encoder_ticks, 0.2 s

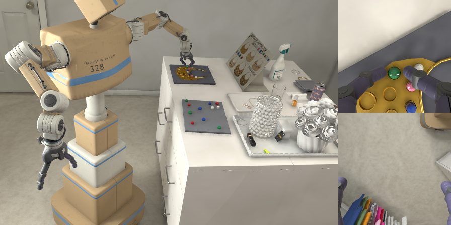R joints -47 138 11 79 -48 38 30, 405 -524 177, 0 0 -100, 0 100 0, 126, tips 0 -74 146, 0 74 147. L joints 91 108 -123 73 -49 -23 -107, 37 832 44, -16 52 -84, 96 29 0, 22, tips 0 20 146, 0 -19 147. Torso joints 621. Base. Camera 1188 -994 1071, -47 68 -56, 78 62 9
1513,3619,2176,2945,1497,2483,2385,126,0,-74,146,0,74,147,3078,3281,649,2876,1489,1790,825,22,0,20,146,0,-19,147,621,0,0,2048

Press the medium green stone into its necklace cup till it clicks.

1513,3619,2176,2945,1497,2483,2385,126,0,-74,146,0,74,147,3078,3281,648,2875,1491,1791,824,20,0,17,146,0,-16,147,621,0,0,2048
